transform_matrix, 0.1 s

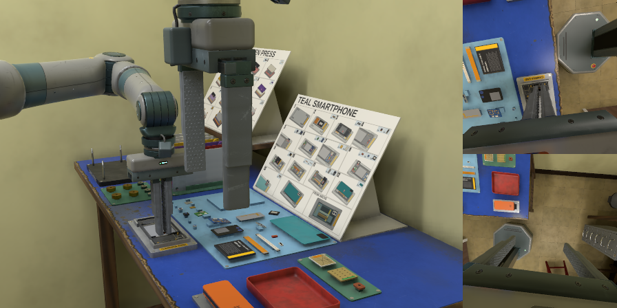R 389 -350 1118, 0 0 -100, 0 -100 0, 128. L 444 176 848, 0 1 -100, -100 -7 0, 6. Base. Camera 219 -871 1285, 33 91 -25, 94 -35 -2
right matrix: 1.000 0.000 -0.002 0.389 0.000 -1.000 0.002 -0.350 -0.002 -0.002 -1.000 1.118; gripper: 0.128
left matrix: 0.071 -0.997 0.001 0.444 -0.997 -0.071 0.007 0.176 -0.007 -0.002 -1.000 0.848; gripper: 0.006
base: 0.000 0.000 0.000

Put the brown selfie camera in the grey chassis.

right matrix: 1.000 0.000 -0.002 0.389 0.000 -1.000 0.003 -0.350 -0.002 -0.003 -1.000 1.118
left matrix: 0.071 -0.997 -0.001 0.441 -0.997 -0.071 0.001 0.166 -0.001 0.001 -1.000 0.838
base: 0.000 0.000 -0.001
